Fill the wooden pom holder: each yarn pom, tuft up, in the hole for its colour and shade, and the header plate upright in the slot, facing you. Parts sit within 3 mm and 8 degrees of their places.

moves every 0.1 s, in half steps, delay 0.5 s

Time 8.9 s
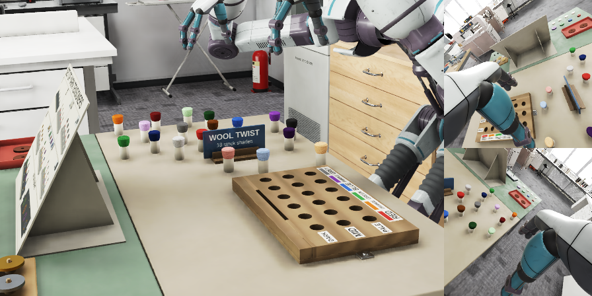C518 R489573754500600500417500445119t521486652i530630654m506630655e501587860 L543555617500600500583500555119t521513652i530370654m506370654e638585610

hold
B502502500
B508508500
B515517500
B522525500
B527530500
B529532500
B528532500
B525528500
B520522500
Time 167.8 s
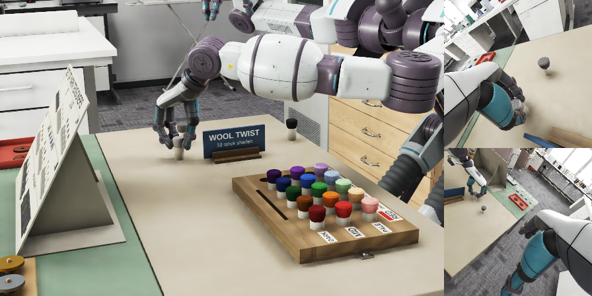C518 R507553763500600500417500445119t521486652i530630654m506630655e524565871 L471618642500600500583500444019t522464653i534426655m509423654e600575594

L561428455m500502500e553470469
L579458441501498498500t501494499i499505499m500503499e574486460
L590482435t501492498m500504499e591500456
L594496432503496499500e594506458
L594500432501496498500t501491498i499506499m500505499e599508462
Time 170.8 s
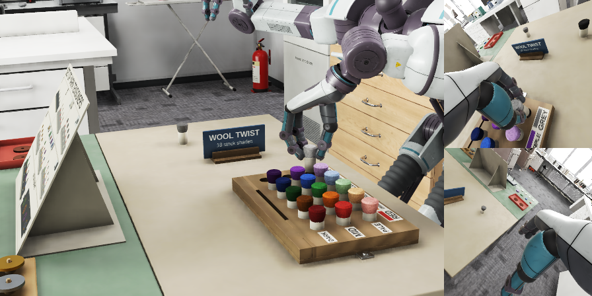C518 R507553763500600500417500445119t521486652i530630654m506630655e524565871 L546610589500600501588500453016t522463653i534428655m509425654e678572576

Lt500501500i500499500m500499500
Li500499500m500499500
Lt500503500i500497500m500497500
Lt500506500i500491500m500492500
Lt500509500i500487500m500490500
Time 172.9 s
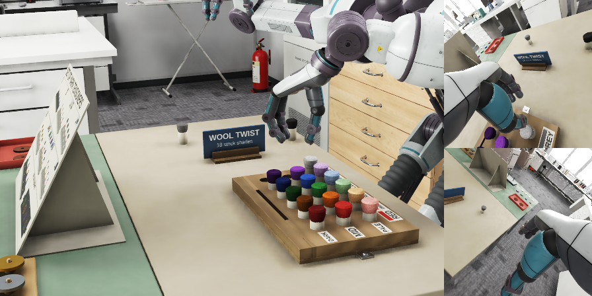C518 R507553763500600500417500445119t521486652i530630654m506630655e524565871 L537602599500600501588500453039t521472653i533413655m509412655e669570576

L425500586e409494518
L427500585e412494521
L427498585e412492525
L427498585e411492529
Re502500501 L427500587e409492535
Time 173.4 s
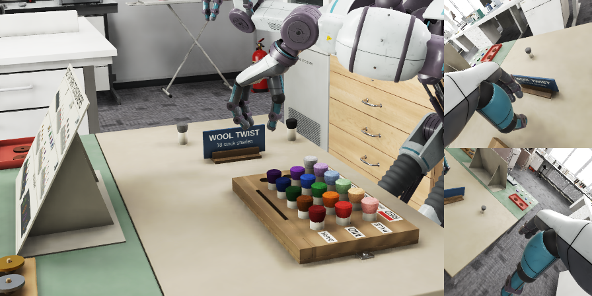C518 R507553763500600500417500445119t521486652i530630654m506630655e524565871 L518601621501600500588500453039t521472653i533413655m509412655e647568577

L425502586e409492539
L425502586e415492541
L427506585e412496547
L429510581e415500550
L432518579e422502551
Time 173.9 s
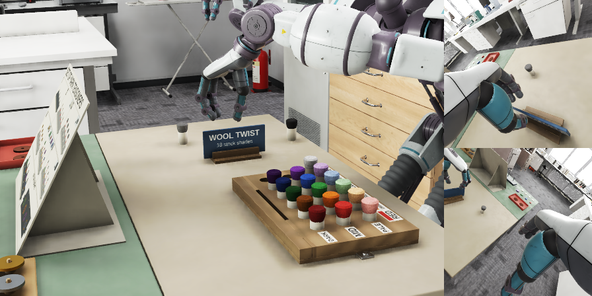C518 R507552763500600500417500445119t521486652i530630654m506630655e523565871 L499600643501600500588500453039t521472653i533413655m509412655e623566583

L447528563e438508542
L464536542e461514528
L481530520
hold
L500504500
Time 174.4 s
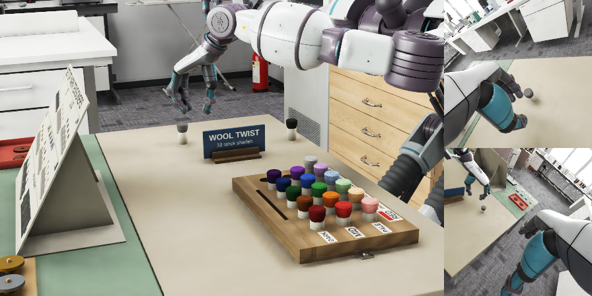C518 R507552763500600500417500445119t521486652i530630654m506630655e524565871 L480601665501600500588499453039t521472653i533413655m509412655e600564594

hold
hold
hold
L500512500
L502524501
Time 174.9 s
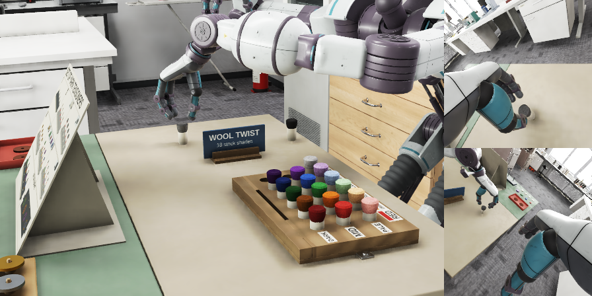C518 R507553763500600500417500445119t521486652i530630654m506630655e524565871 L472608675500600500588500453039t521472653i533413655m509412655e590566601

L502536501
L500538500t500497500i500503500m500502500
L500536500t500494500i500506500m500505500
L500528500m500505500
L500514500t500495500i500506500m500505500
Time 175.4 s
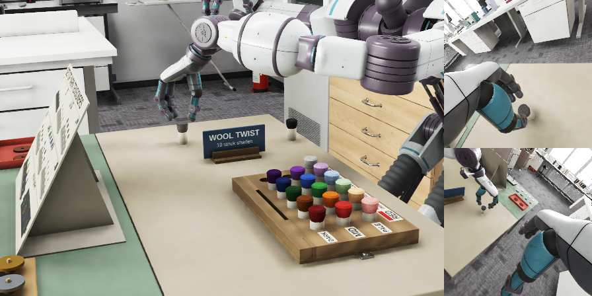C518 R507553763500600500417500445119t521486652i530630654m506630655e524565871 L472609675500600500588500453039t521472653i533413655m509412655e590567601

Lt500496500i500506500m500505500
Lt500496500i500506500m500505500
Lt500496500i500506500m500505500
Lt500495500i500506500m500505500
Lt499500500i500502500m500506500
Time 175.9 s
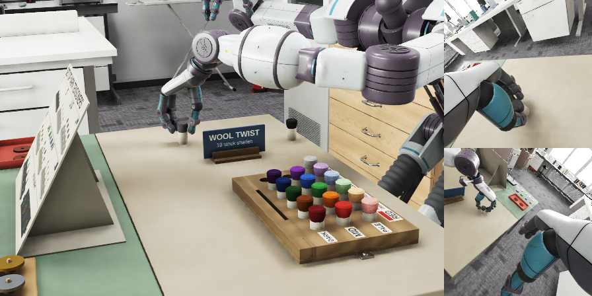C518 R507553763500600500417500445119t521486652i530630654m506630655e524565871 L472618675500600500588500453029t521467653i533418655m509417655e591572601

Lt500497499i500502499m500501499
L500496500t500493498i500503498m499502498
L501474498t501489497i499504498m499502498e503480497
L502448494t501492498e503466497
L511420483m500503499e509458493
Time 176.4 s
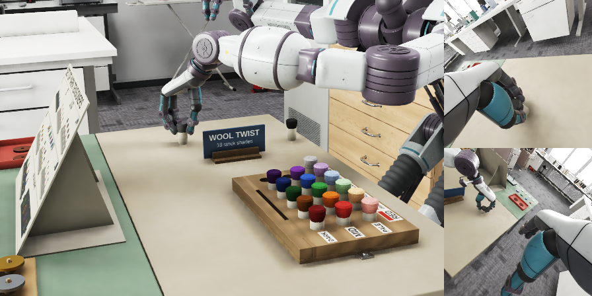C518 R507553763500600500417500445119t521486652i530630654m506630655e524565871 L472618675500600500588500453018t521463654i534426655m509423655e591572601

L523412468e524458484
L537416446t501492498e544464470
L550436427i500505499m500504499e561476460
L561458412t501491498e572488455
L564478405i499505499e581500453
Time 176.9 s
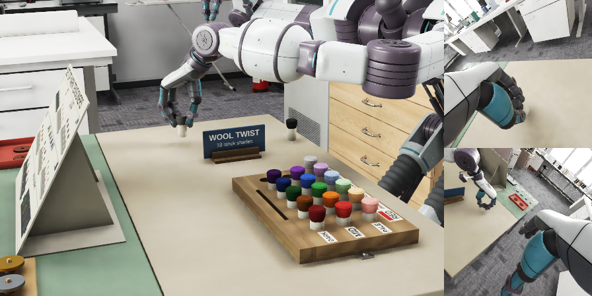C518 R506553763500600500417500445119t521486652i530630654m506630655e524565871 L472611674500600500588500453017t521462653i533426654m509423654e591569600

L564488403e582508455
L567498402e585510459
L567500402e588510462
L567500402e582510468
L567502402e585510471
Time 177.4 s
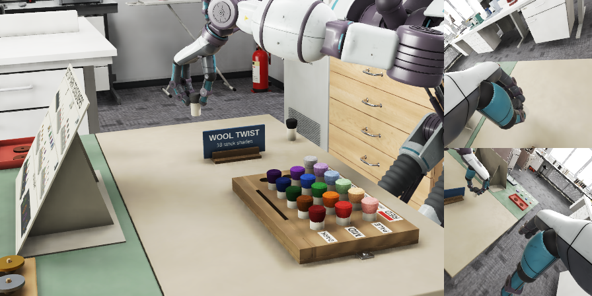C518 R507553763500600500417500445119t521486652i530630654m506630655e524565871 L484594658499600500588501453016t521462653i534426655m509423655e603561592

L566502404
L566500404
L566502404
L566500404e577504485
L566504404e574502488
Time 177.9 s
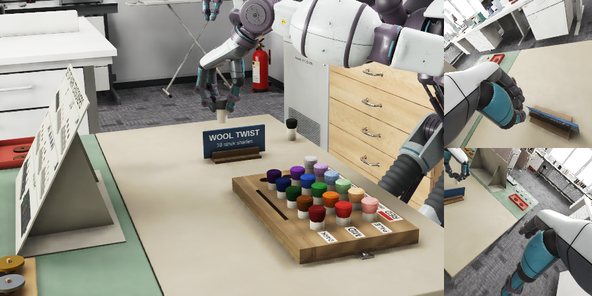C518 R507553763500600500417500445119t521486652i530630654m506630655e524565871 L501593632499600500588501453016t521462653i534426655m509423655e625564582

L566510404e570506491
L564518405e567510494
L557534415e564516497
L548550429e552522499
L531556454e532522500
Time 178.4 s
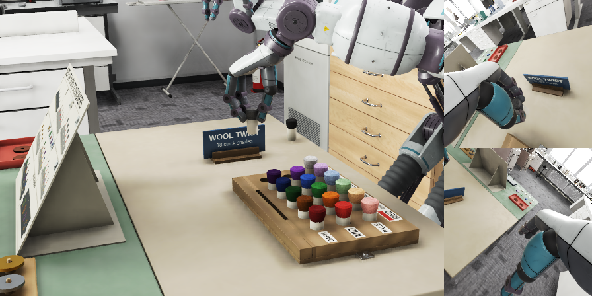C518 R507553763500600500417500445119t521486652i530630654m506630655e524566871 L520594605499600500588501453016t521461653i533426655m509423655e650567576

L515554478e517518500
L502532494e506508500
L500512500
hold
hold
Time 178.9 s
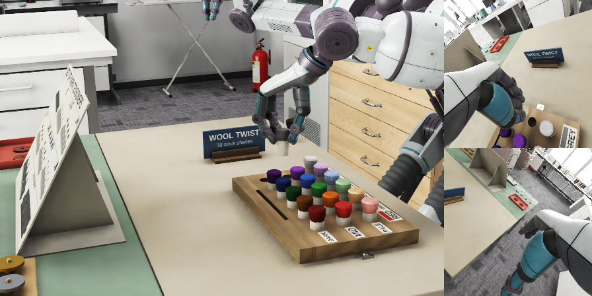C518 R507552763500600500417500445119t521486652i530630654m506630655e524565871 L533602586499600501588501453015t522461653i533427655m509423655e663570575

L501500503
L502502505
L503506503
L502510501
L500516500
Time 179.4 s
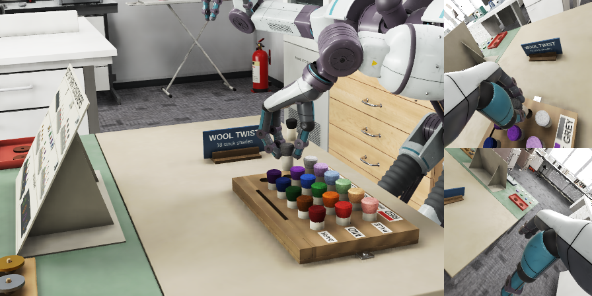C518 R507553763500600500417500445119t521486652i530630654m506630655e524565871 L534607585500600501588500453015t522461653i533427655m509423655e666572576

L500520500
L500522500
L500524500t500494498i500503499
L500526500t500498500i500501500m500501500
L500526500t500501500i500499500m500499500
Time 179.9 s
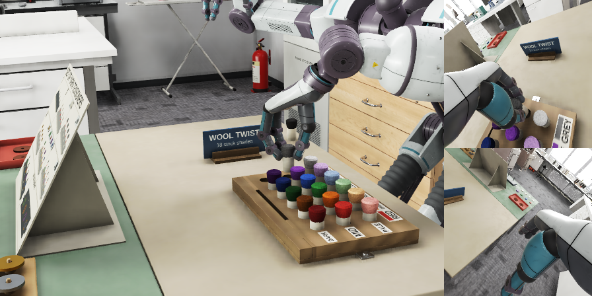C518 R507553763500600500417500445119t521486652i530630654m506630655e524565871 L534609585500600501588500453015t522461653i533427655m509423655e666573576

L500516500
Lt500501500i500499500m500499500
Li500499500m500499500
Lt500503500i500496500m500497500
Lt500506500i500490500m500492500
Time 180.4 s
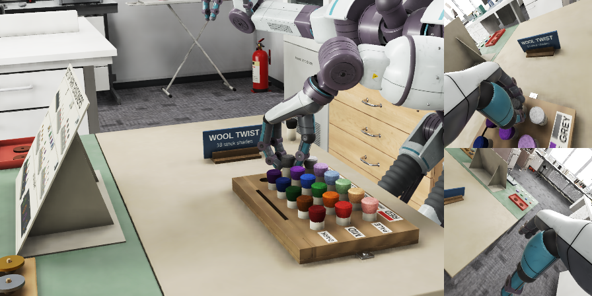C518 R507553763500600500417500445119t521486652i530630654m506630655e524565871 L534615585500600501588500453016t521462653i534427655m509423655e667575576

Lt500509500i500487500m500490500
Lm500493500
Lt500504500i500495500
hold
hold
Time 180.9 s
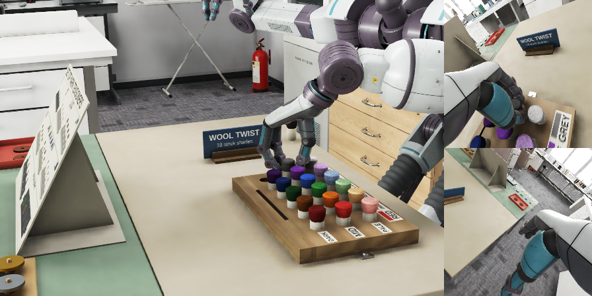C518 R507553763500600500417500445119t521486652i530630654m506630655e524565871 L534616585500600501588500453022t521464653i534424655m509420655e667576576

L500488500
L500466500
L502450518e503478499
L506452550
L509464579500502500500
L511480597500504500500
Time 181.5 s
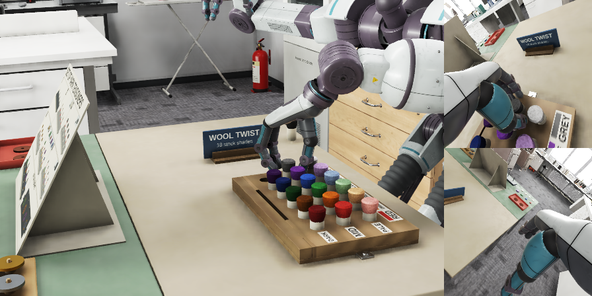C518 R507553763500600500417500445119t521486652i530630654m506630655e524565871 L534616585500600501588500453039t521472653i534412655m509412655e667576576

L512492606500506500500
L513500608500508500500e496494500
L513502608502510501500e494492500
L513500608502510501500
L513500608503510499500
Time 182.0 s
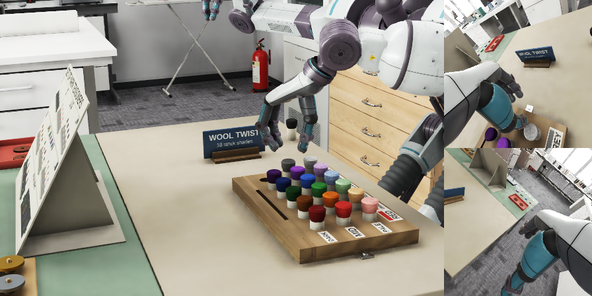C518 R507553763500600500417500445119t521486652i530630654m506630655e524565871 L535606597500600500588500452039t521472653i534412655m509412655e667572575

L511498608503510499500
L513502608503510499500
L513502608500510500500e465494501
L512500610500510500500e459492501
L513500608502510501500e453490505
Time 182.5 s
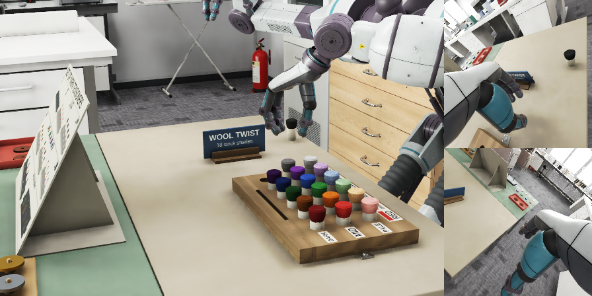C518 R507553763500600500417500445119t521486652i530630654m506630655e523566871 L539606624499600500584500446039t521472653i534412655m509412655e667571575

L512504606503508499500
L510504599
L510510584502502501500
L509512564502502501500
L506512539
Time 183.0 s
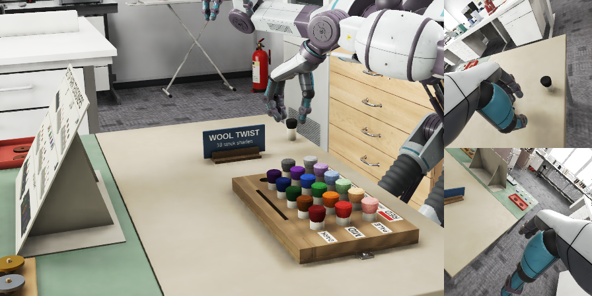C518 R507553763500600500417500445119t521486652i530630654m506630655e523565871 L542606652500600500579500439039t521472653i534412655m509412655e658570576

L502506516
hold
L500500500
hold
L500506500
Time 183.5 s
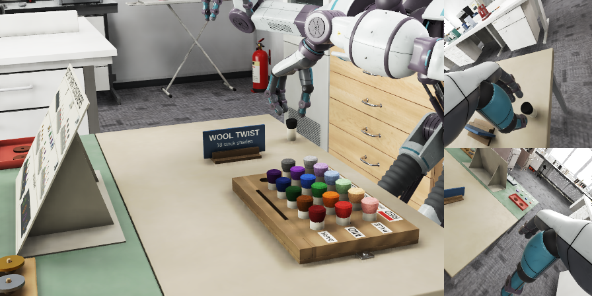C518 R507553763500600500417500445119t521486652i530630654m506630655e524565871 L545608674500600500577500436039t521472653i534412655m509412655e646570577

L500516500
L500530500
L500538500e502512501
L500538500t500495500i500504500m500504500
L500532500t500493500i500506500m500506500
L500520500
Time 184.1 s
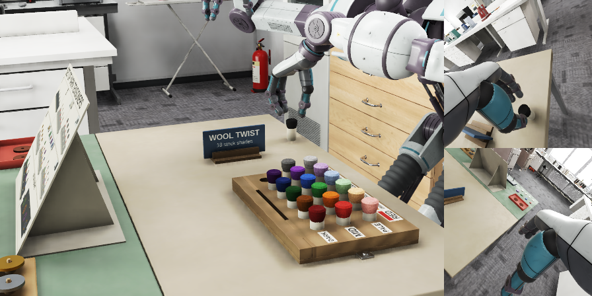C518 R507553763500600500417500445119t521486652i530630654m506630655e524565871 L545608675500600501577501436039t521472653i534412655m509412655e644571577

L500510500t500495500i500506500m500506500
L500502500t500496500i500506500m500506500
Lt500496500i500506500m500506500
Lt500496500i500506500m500506500
Lt500495500i500506500m500506500
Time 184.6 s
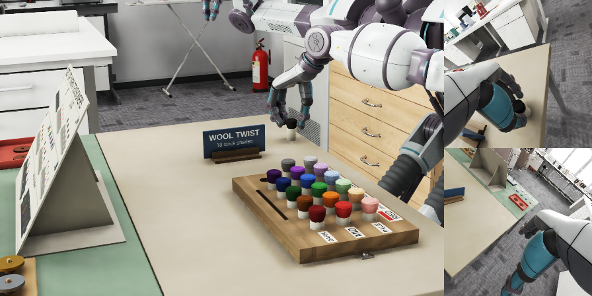C518 R507553763500600500417500445119t521486652i530630654m506630655e524565871 L545617675500600501577500436033t521469653i534415655m509415655e645574577

Lt500499499i500502499m500501499
Lt500495498i499502499m500502498
L499486497t501490497i499503498m500503497
L498462495t501489497m500504498
L493444476
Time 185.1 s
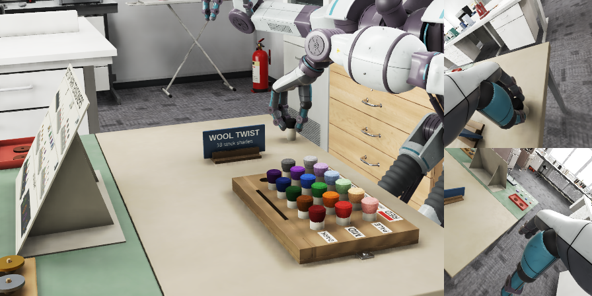C518 R507553763500600500417500445119t521486652i530630654m506630655e524565871 L545618675500600501577501436019t521463654i534424655m509423655e645575577

L487440445i499504499
L480448415e534474496
L475464395500496500500t501492498
L473482388500494500500
L472494388500492500500
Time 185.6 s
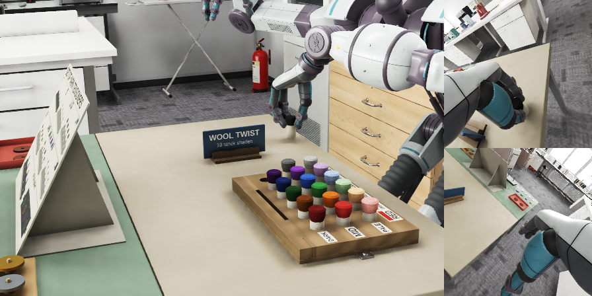C518 R507553763500600500417500445119t521486652i530630654m506630655e524565871 L545615674500600501577501436016t522461653i534425654m509425654e645574577

L472498388498490499500
L472500388498490499500e522496498
L472500388498490499500
L470498385498490499500
L472500386498490499500
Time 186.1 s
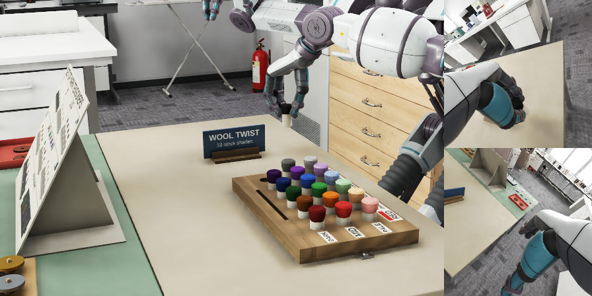C518 R507553763500600500417500445119t521486652i530630654m506630655e524565871 L540604653499600501578501438016t522461653i533425655m509425654e654570576

L472500386497490501500
L472502388499490502500e496498500
L472502388500490500500e489494500
L473504390498492499500
L473506395497494501500
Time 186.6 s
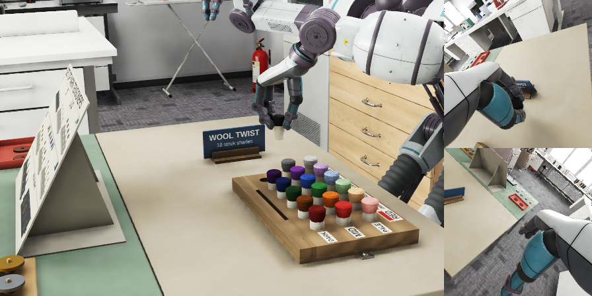C518 R507552763500600500417500445119t521486652i530630654m506630655e524565871 L532603624500600501583500445016t522461653i533425655m509425654e658571576

L476512413
L484518438
L492518467
L497510486
hold
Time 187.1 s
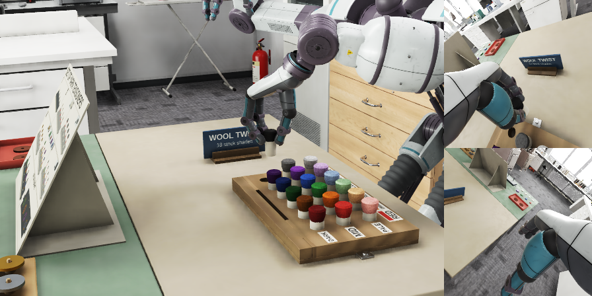C518 R507553763500600500417500445119t521486652i530630654m506630655e524565871 L525604595500600502587501451016t522461653i533425655m509425654e656571576

hold
hold
L501508503
L501514503
L502518501
